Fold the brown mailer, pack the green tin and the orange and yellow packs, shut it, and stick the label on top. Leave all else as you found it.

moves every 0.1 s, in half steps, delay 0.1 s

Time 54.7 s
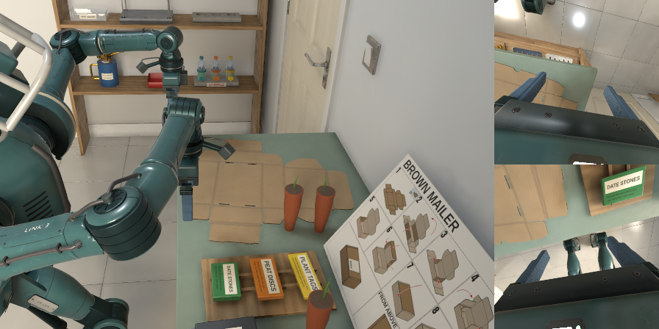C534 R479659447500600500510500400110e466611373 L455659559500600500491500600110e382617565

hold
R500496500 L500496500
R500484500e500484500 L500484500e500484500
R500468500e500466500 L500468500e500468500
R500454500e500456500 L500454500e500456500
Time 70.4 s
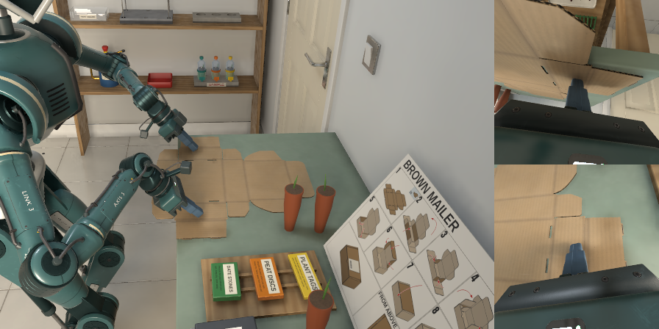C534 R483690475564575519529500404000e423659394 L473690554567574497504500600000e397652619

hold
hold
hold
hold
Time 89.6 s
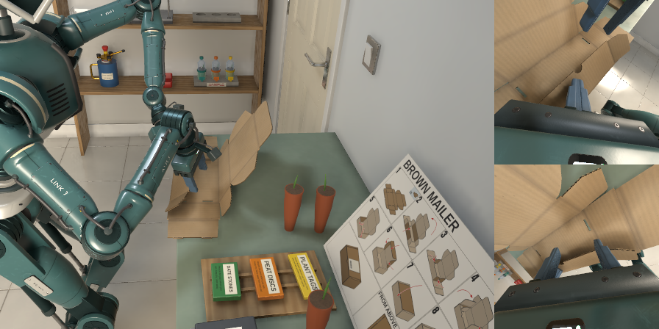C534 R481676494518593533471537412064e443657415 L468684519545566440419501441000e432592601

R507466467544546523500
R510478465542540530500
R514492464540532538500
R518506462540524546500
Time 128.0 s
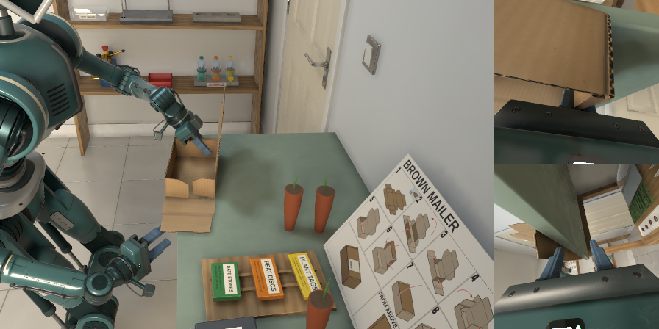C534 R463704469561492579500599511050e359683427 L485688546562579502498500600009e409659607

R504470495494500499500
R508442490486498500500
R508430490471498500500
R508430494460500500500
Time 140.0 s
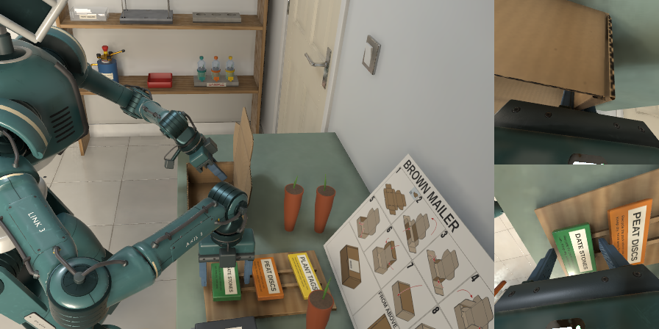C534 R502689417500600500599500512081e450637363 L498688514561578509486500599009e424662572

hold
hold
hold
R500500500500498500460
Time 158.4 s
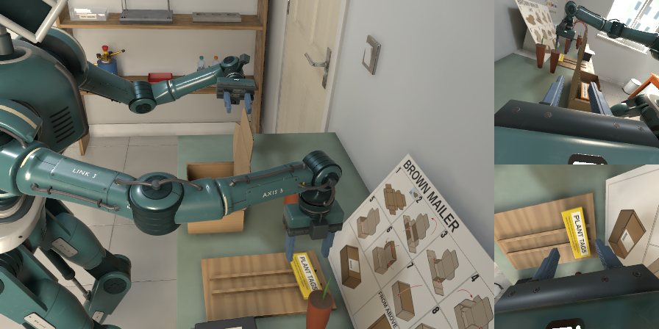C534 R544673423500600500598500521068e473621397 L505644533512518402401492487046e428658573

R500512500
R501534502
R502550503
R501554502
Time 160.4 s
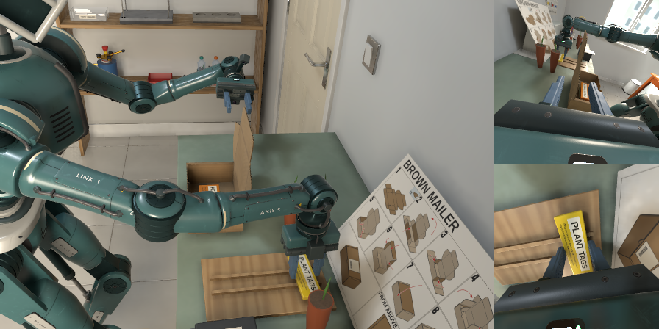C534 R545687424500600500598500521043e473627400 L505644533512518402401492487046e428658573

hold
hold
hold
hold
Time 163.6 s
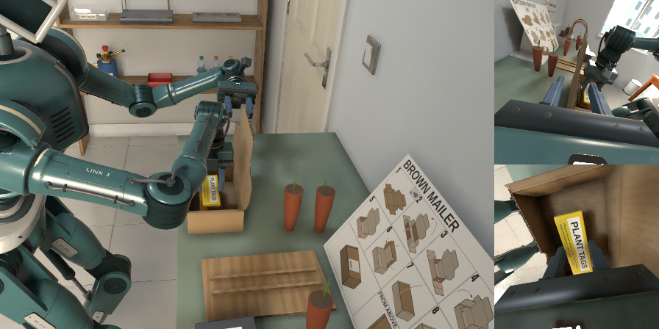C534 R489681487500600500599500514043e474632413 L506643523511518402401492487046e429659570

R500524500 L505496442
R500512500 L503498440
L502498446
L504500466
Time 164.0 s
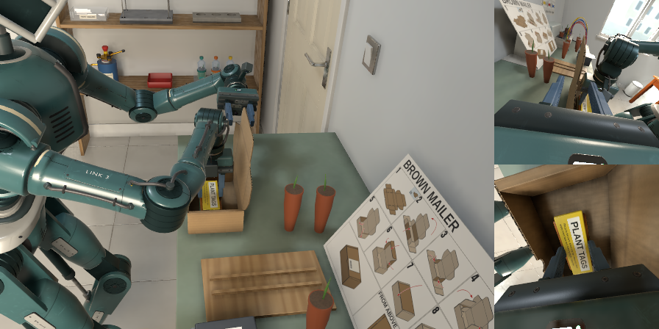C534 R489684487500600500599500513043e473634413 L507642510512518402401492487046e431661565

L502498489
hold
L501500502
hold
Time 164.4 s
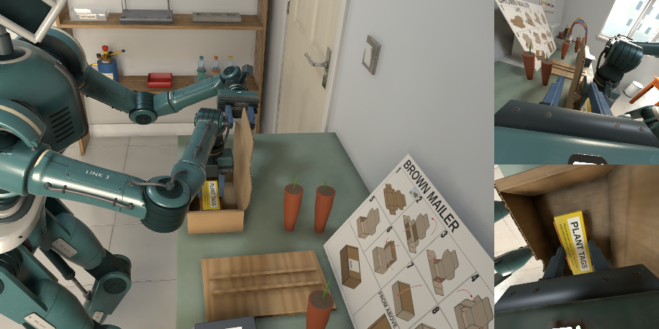C534 R489684487500600500599500513043e473634413 L507642507512518402401492487046e431662563

hold
hold
hold
R500508500500502500517 L502500499498500501460
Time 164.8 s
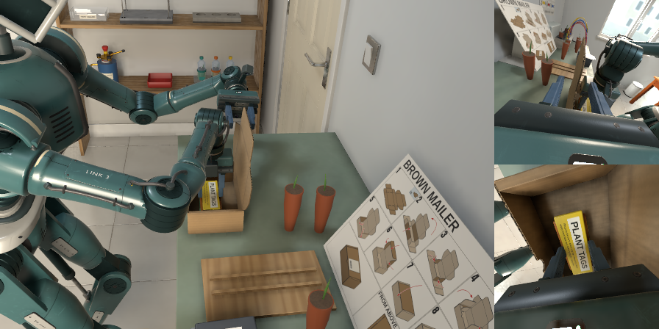C534 R489684487500600500599500513043e473634413 L508642507512518402401492487046e431662563

L502500499498500501460
R500506500500500500500 L500502500500500500460
L498500501500500500467
hold
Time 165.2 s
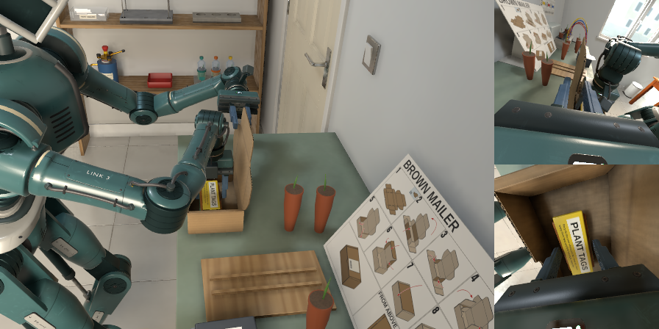C534 R489685487500600500599500513060e473634413 L508642507512518402401492487020e431662563

hold
hold
hold
hold
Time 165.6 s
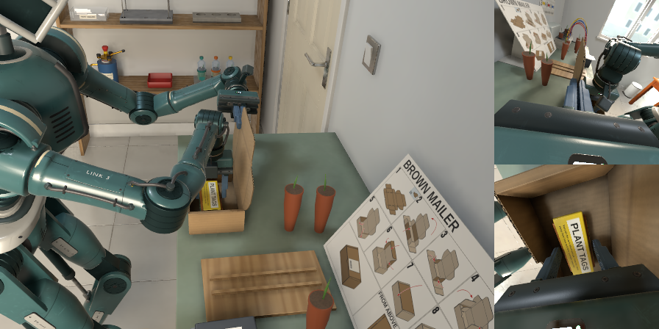C534 R489685487500600500599500513060e473634413 L508642507512517402401491487003e431662563

hold
R501480497e504484495
R502442492
R503420483506500501500
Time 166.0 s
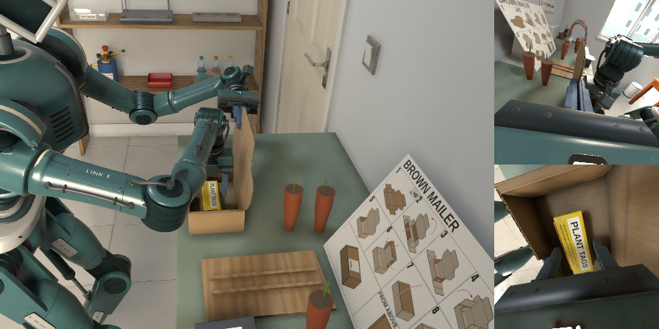C534 R489682486501600500599499513060e473633413 L508642507511517402401491487003e431662563

R504424471513500501500
R506442448526500502500
R511460426540500507500
R515472404553500508500
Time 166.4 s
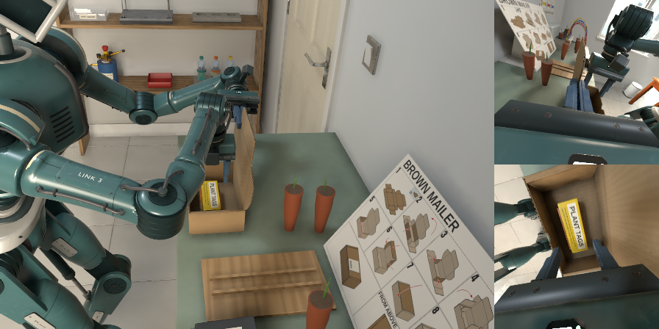C534 R490667478499599514599499513060e473628402 L508642507512517402401491487002e431662563

R517480395560500508500
R521482397560502508500
R528480405563506508500
R544478418564512510500
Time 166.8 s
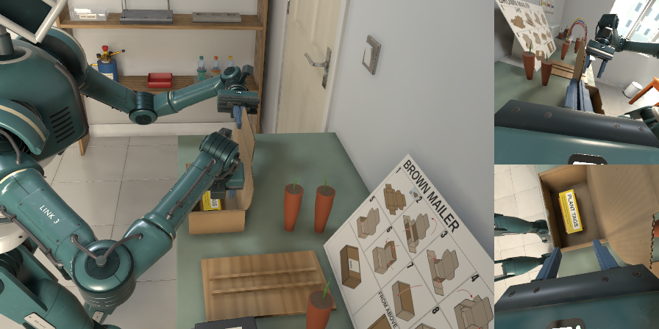C534 R495662456493583555599500512060e457634370 L508642507511517402401491487002e431662563

R561478436565520512500e439520454
R578480455558526512500e468524485
R588486470544526509500e499524510
R595496487525520505500
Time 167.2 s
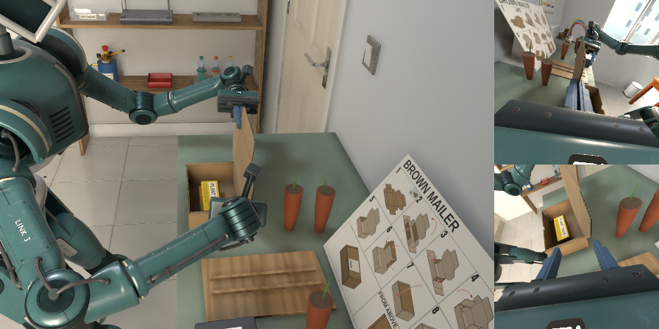C534 R509657444499551586600506498060e444639359 L507642507512517402401492487002e431662563

R604504501511518502500
R581506528503512501500
R535506563
R494502574497492499500
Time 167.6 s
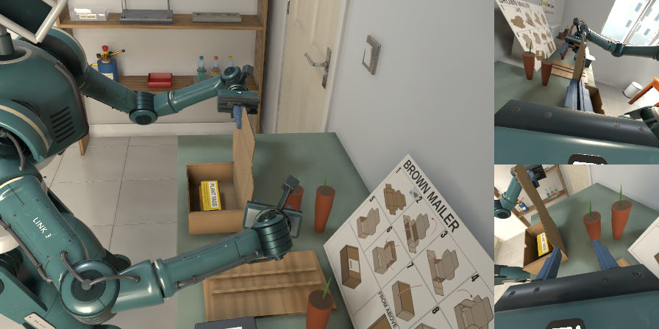C534 R527658447507543590599509488060e452643368 L508642507511517402401491487002e431662563

R468498560500480500500
R453496538502472499500e512498514
R442496529503468501500
R442496532503474501500
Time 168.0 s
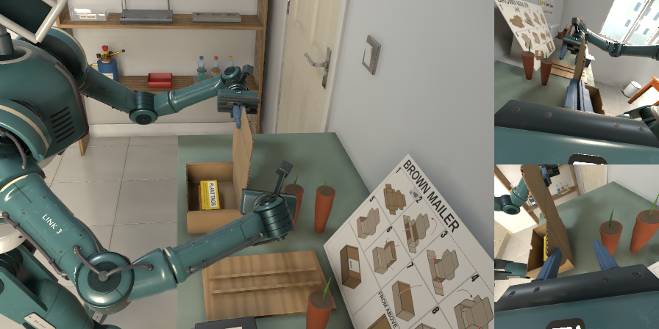C534 R520658457494543590600508503060e456644374 L507642507510517402401491488003e431662563

R451496545501484502500
R468496557
R489500563 L504500492499496498500
R500502555
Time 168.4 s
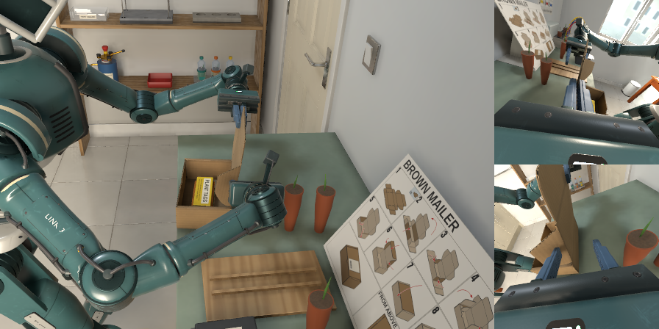C534 R512657465484543589599508513060e457645376 L507642508510518402401491488005e432661564

R502500532 L503502491
hold
hold
hold
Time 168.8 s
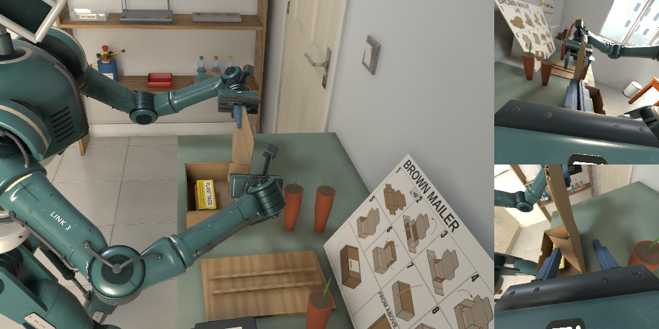C534 R512657471484542589599509513060e459645379 L508642507511517402401492488003e432662563

hold
R497500502500500500460
R492498503500500500460
R491498504500500500460
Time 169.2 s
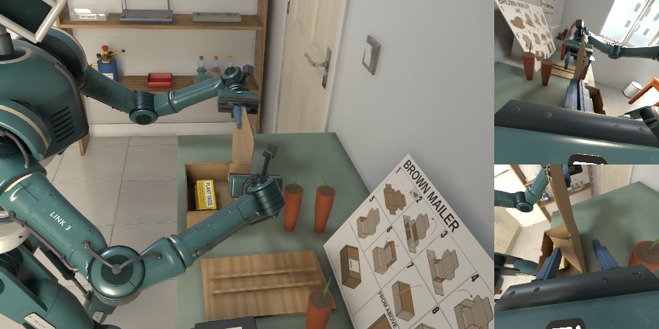C534 R511657471484542589599509513055e459645379 L508642507511517402401492487003e432662563

R492498503502500499460
R497498502502498499460
R500500500500500500467
hold
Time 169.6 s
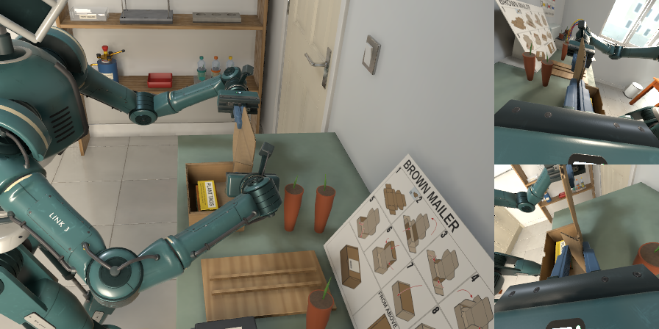C534 R510657471484542589599508514020e458646379 L508642507512517402401492487003e431662563

hold
hold
L503500501502496499540
L503500501502496499540
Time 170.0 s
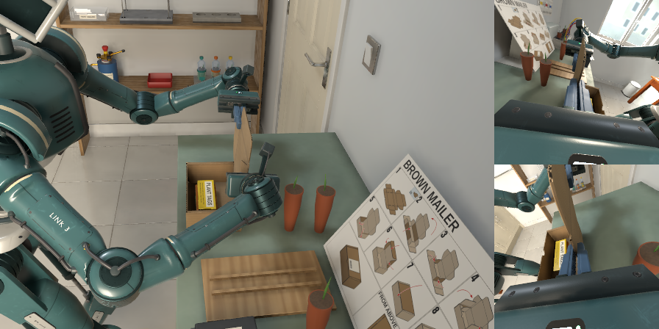C534 R510657471484542589599509514006e458646379 L507642507510517402401492489003e432662563

L501500502500496500540
L500500500500498500532
hold
L500500500
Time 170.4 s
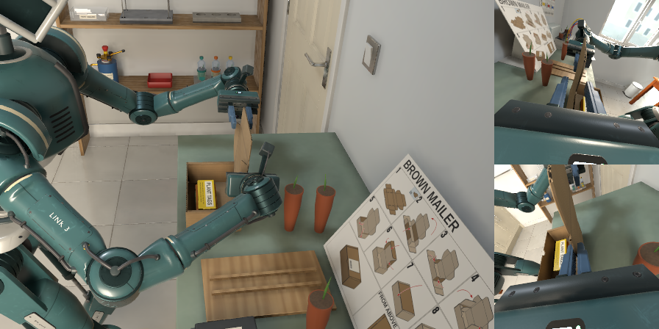C534 R510657471484542589599509514006e458646379 L508642507512517402401492487037e431662563

hold
hold
L499500503
L496494522501500502500
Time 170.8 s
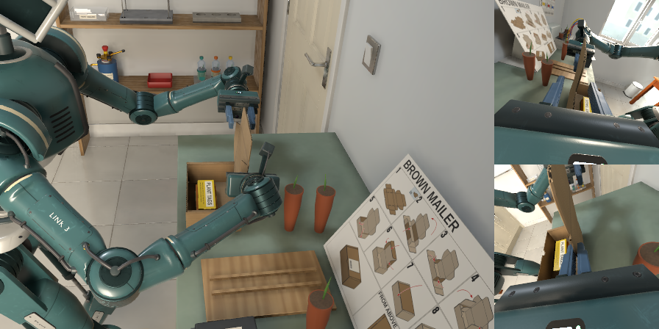C534 R510657471484542589599509514006e458646379 L508642507512517402401492487046e431662563

L494490542499500503500
L495486554499498503500
L498488554
L514494546499500503500
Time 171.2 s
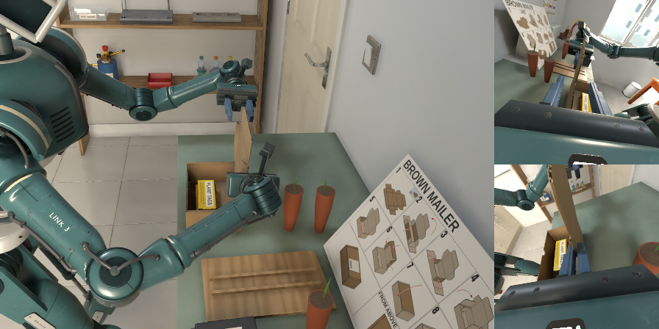C534 R510657471484542589599509514006e458646379 L507640516512518402401491486046e430661567

L534502540
L553508532
L558518526504496499500
L533548509517482501500
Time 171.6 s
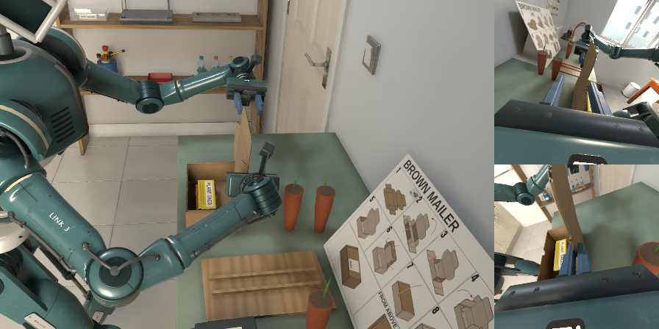C534 R510657471484542589599508514006e458646379 L516641525512518402402490486046e437652567

L497574495528470503500
L468570488526480502500
L456546481517500501500
L450522476507518500500
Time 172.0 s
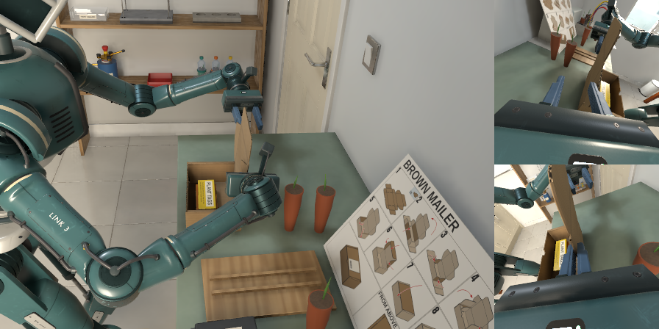C534 R510657471484542589599508514006e458646379 L513653523524533409405492471046e429659570

L446506469500526500500
L456504455498522501500
L471504442
L492502438501506502500
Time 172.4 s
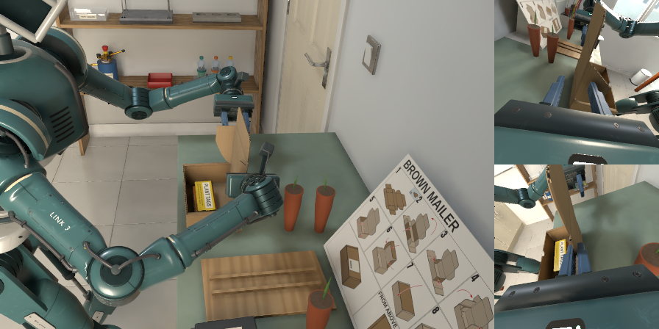C534 R509657471482542589598508516006e458646379 L504655515512534407402492485045e426662569

L508502444
L512500463
hold
hold
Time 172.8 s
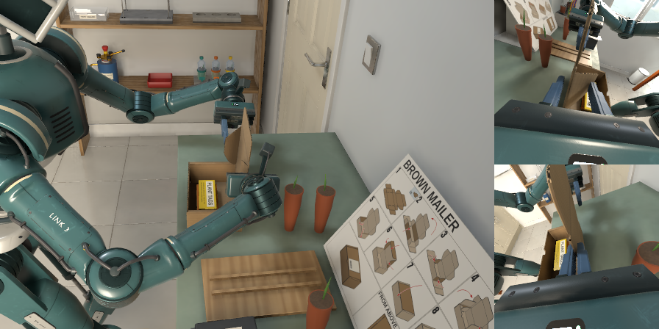C534 R510657471485542589599508513006e458646378 L505655507510535407401491486046e429663566

hold
hold
L506500498499502498460
L511500498499504498460
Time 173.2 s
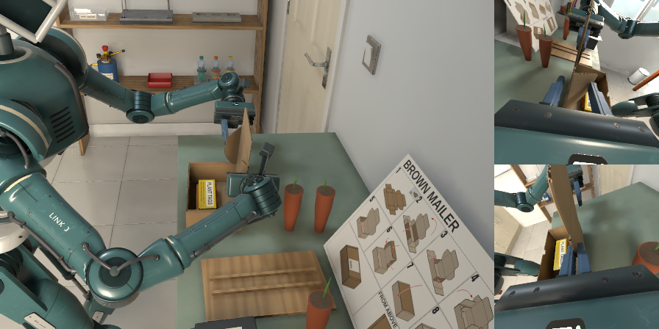C534 R510657471484542589599508513006e458646378 L505655507510534407401492486046e429663566

L511500495500506500460
L509502496501506502466
L505502497
L502500499
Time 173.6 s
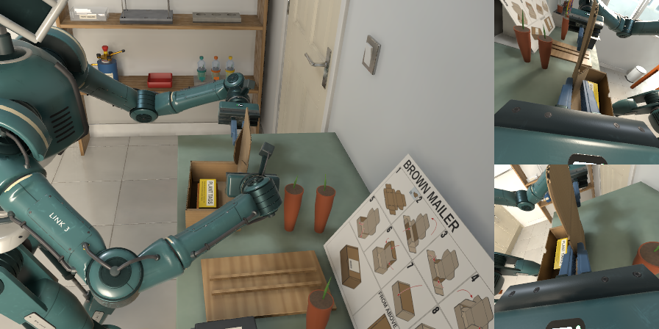C534 R510657471484542589599508514006e458646379 L507655506506534406401491491012e432661564

hold
hold
R495498496500500500529
R490498492500502500500
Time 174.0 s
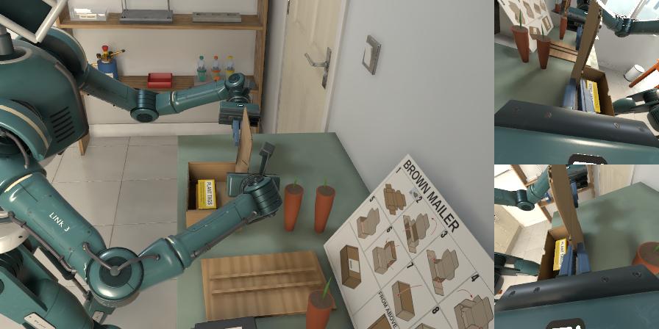C534 R510657471484542589599508514006e458646379 L507655506504534406401491492006e433660564

R489498488500504500500
R489498488500504500500
R491498489500504500500
R491500487500504500500
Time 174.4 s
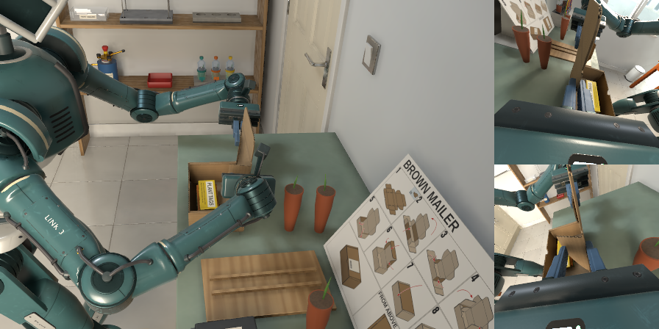C534 R508656469487542590599508511035e456646375 L507655506505534406401492492006e433661564

R496498469
R503494450e486486471
R508488444496500501500
R516482451487500499500
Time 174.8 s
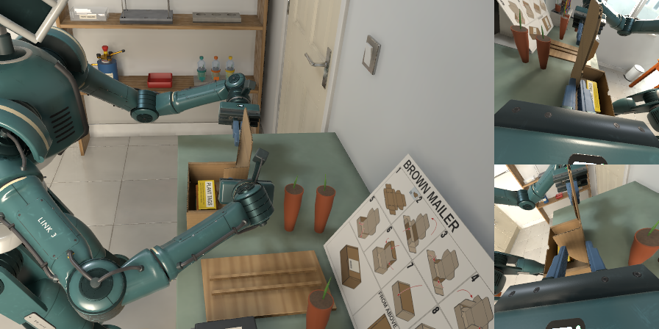C534 R508655462488543590599508509035e453645371 L507655506505534406401491491006e433661564

R531466475470498498500
R547452495453496498500
R559438509443494497500
R559438516442496495500
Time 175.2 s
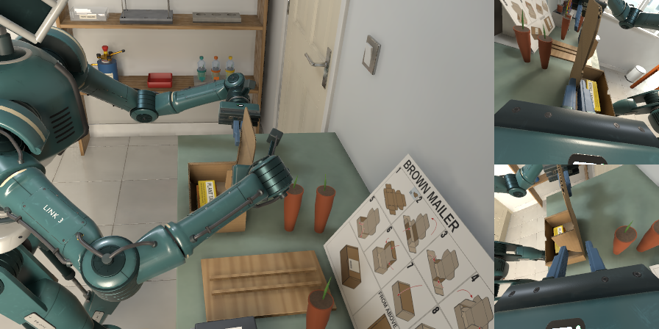C534 R515647457487564576599509510035e460635373 L507655506506534406401491491006e432661564

R545442532451496494500
R530458552462498497500
R512478576477498498500
R499492597e520472573
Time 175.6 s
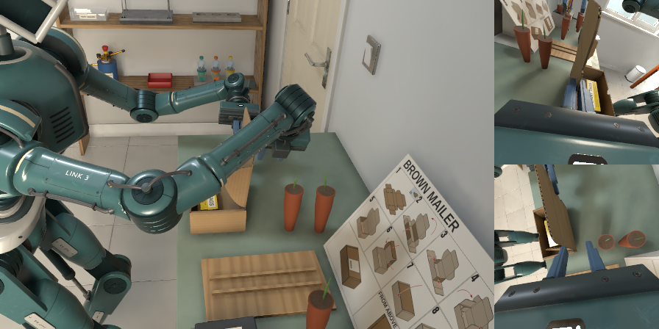C534 R524636466488585551599509509035e473617393 L507655506506534406401491491006e432661564

R492498604499500498500
R490498605
R489500606
R487500600
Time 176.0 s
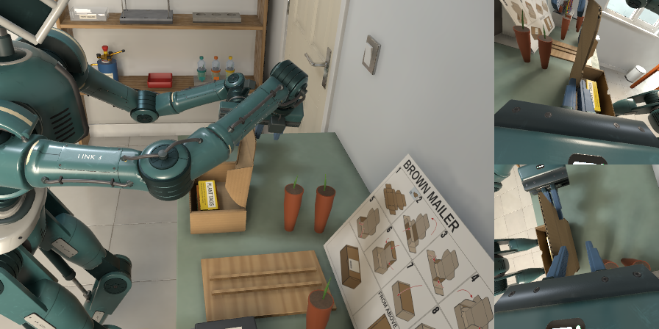C534 R522636488488586549599509510035e476612409 L507655506506534406401491491006e433661564

R479498562
R469496518
R463498495
R461500495
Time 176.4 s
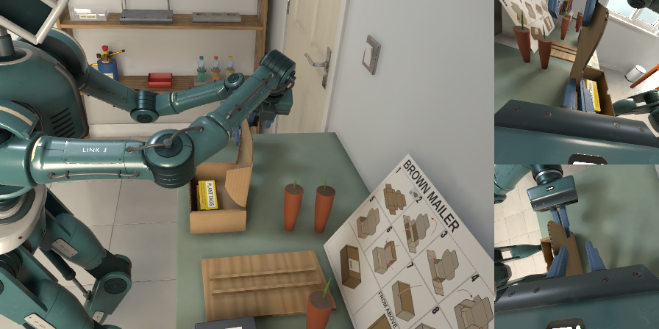C534 R515635498488586549599508509034e476613416 L507655506505534406401492491006e433661564

R461510499
R461518499
R467528500e497518478
R474536501e498516482
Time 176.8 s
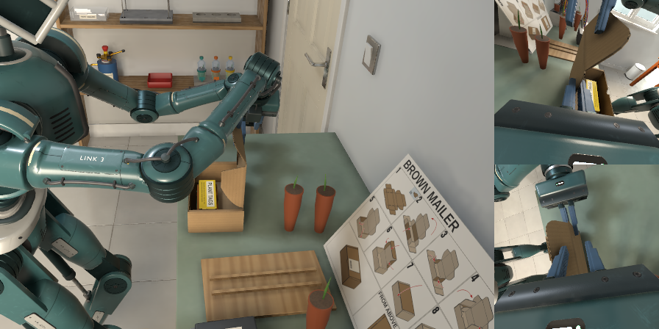C534 R510637497489586550599507509033e476615412 L506655506504535406400493493007e433661564

R484528501
hold
hold
hold
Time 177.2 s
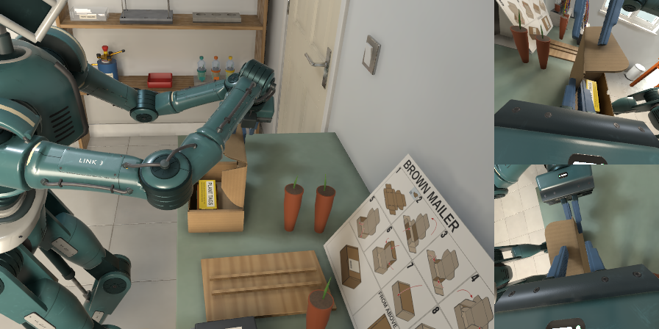C534 R507640497489586550599508509034e476617409 L506655506504535406401493493007e432660564

hold
L498500508498494501518
L493500519
L491500537499496503500
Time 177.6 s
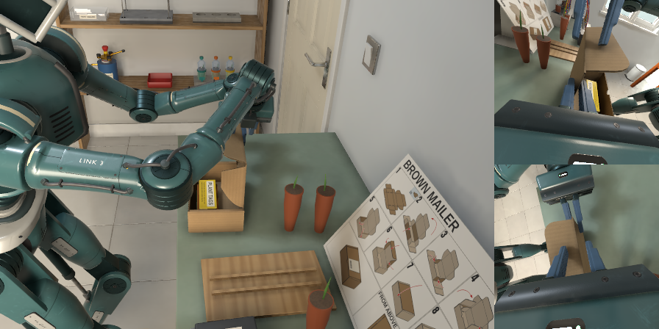C534 R507640497488586550599508509035e476617409 L506655507506534406401493491015e432661564

R500508500 L495502551
L502506557500498500500
L510512551501498497500
L533528538503498493500
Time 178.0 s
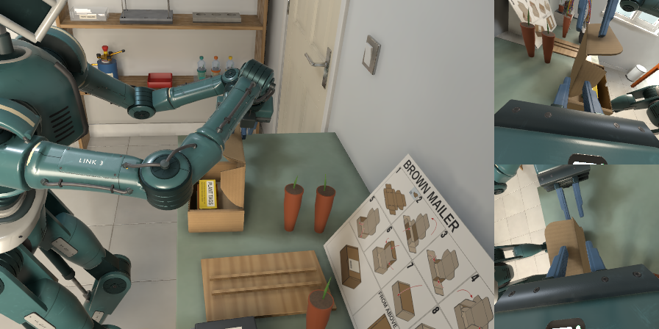C534 R507640497488586550599509510035e476617409 L505656517507534406401493490025e429660568

L553544525503496491500
L553560511501496490500
L540570500502496492500
L522576486
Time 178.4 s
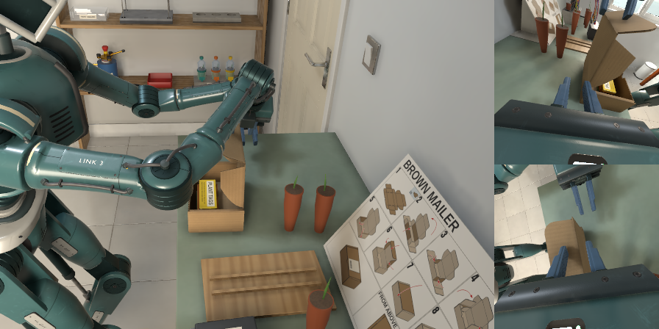C534 R507640497488586550599509510035e476617409 L515668522512534407401500487025e434658565

L504572471
L498550451
L502522434
L503508421
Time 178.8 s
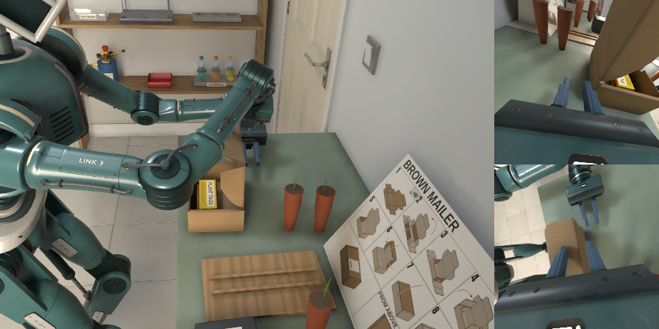C534 R507640497488586550599509510035e476617409 L516678514513534407401500487025e434661561

L501502425
L492500452499500498500
L487500480
L492500498500500500500
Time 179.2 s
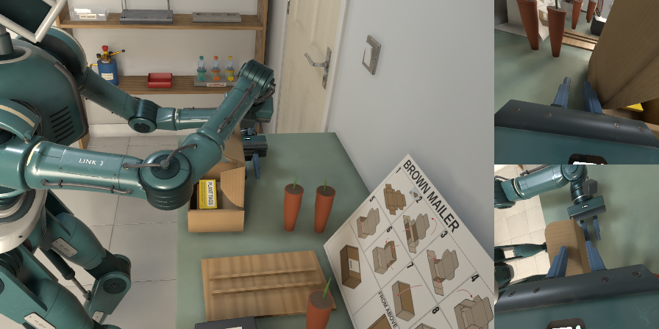C534 R507640497488586550599509510035e476617409 L515679501513534407401501487025e433665555

hold
L498502501
hold
hold
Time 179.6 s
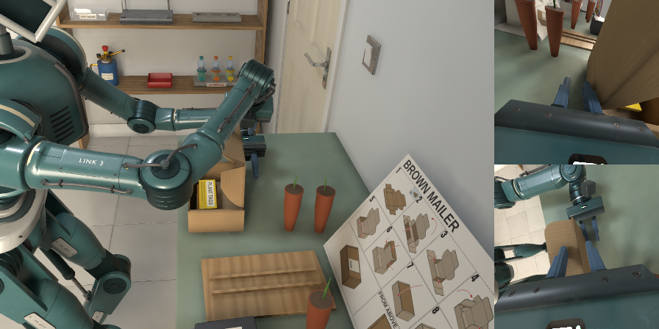C534 R507640497488586550599509510035e476617409 L515678501513534407401501487024e432665555

R492514498498500497500
R482520498498500494500
R477524498
R476524497499498496500
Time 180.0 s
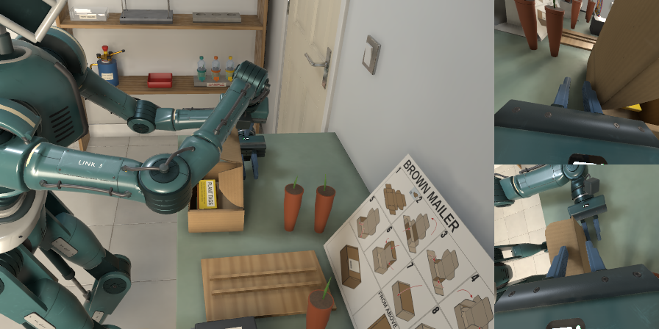C534 R504641497490586550599507510035e475618407 L515679501512534407401501487024e432665555

R476526497500498493500
R476528497499500491500
R473532496499500491500
R471536496498500487500
